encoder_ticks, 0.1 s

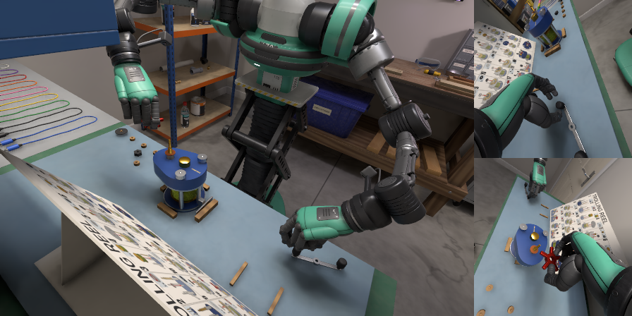R joints 97 40 -97 88 109 -51 -28, 540 -66 216, 0 0 -100, 36 93 0, 9, tips 17 29 106, 18 63 108, 6 43 72, -10 41 65, -22 40 58. L joints 26 50 -15 80 87 -79 -72, 485 350 69, 3 -1 -100, -33 94 -2, 32, tips 15 -23 124, 24 -70 125, 6 -70 125, -10 -40 66, -21 -39 60. Torso joints 291. Base. Camera 857 358 525, -70 -38 -60, -56 82 12
3151,2508,946,3047,3288,1464,1724,9,17,29,106,18,63,108,6,43,72,-10,41,65,-22,40,58,2340,2621,1876,2957,3041,1154,1228,32,15,-23,124,24,-70,125,6,-70,125,-10,-40,66,-21,-39,60,291,0,0,2048

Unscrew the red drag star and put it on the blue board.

3177,2584,901,3102,3198,1521,1895,8,17,29,106,18,61,108,6,44,72,-10,41,64,-21,40,58,2341,2621,1877,2957,3042,1153,1227,32,15,-23,124,24,-70,125,6,-71,125,-10,-40,65,-22,-39,60,291,0,0,2048
